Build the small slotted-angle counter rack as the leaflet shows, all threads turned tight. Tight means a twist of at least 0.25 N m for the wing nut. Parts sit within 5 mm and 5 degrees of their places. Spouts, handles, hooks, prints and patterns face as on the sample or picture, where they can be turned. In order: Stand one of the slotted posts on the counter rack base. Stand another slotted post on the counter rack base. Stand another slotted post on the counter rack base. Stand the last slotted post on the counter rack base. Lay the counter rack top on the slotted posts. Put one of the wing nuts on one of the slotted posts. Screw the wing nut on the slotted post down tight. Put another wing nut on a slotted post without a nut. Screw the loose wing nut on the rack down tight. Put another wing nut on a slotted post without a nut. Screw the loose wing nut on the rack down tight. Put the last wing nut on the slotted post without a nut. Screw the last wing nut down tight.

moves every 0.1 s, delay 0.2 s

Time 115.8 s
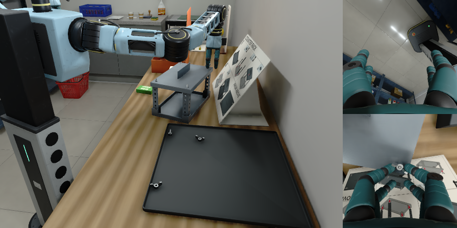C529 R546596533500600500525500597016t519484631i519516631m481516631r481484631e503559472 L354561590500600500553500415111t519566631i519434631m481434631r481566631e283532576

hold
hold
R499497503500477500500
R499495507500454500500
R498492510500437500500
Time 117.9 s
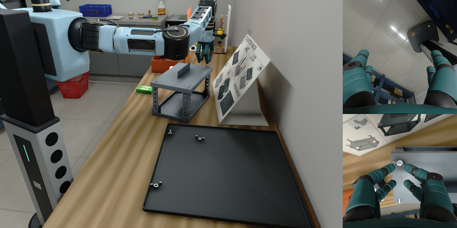C529 R537591535500600500467500405016t519484631i519516631m481516631r481484631e503557470 L354561590500600500553500415111t519566631i519434631m481434631r481566631e283532577

R499510502500514501500
R500506507500545500500
R500503509500558500500
R502500508500562500500e501499509
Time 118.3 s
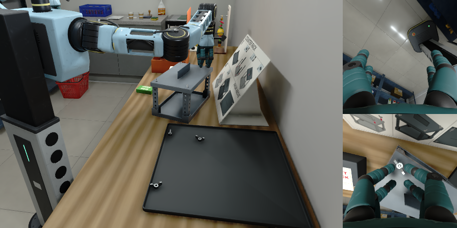C529 R537595533500600500513500401016t519484631i519516631m481516631r481484631e503558467 L354561590500600500553500415111t519566631i519434631m481434631r481566631e283532577

R504499508500562500500
R505499507500562499500
R506499506500562499500t500501500
R507499504500562500500
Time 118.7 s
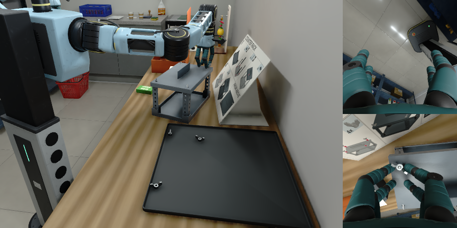C529 R538596537499600500442500418017t519483631i519516631m481516631r481484631e503558470 L354561590500600500553500415111t519566631i519434631m481434631r481566631e283532577

R508499502500562500500
R509499501500562500500
R508499499500559500500
R506499499500542500500
